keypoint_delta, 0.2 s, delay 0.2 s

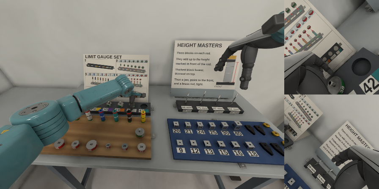R 273 160 319, 0 100 0, -5 0 100, 96, tips 15 -12 123, 21 106 124, 4 106 125. L -58 443 512, 0 100 0, -5 0 -100, 41, tips 15 -9 125, 16 -85 126, 7 -44 74. Base. Camera 463, 0 59 81, 100 0 0

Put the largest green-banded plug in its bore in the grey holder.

R500500500 L501484498499500496499500505t500500500i500499500m500500500 B500500500
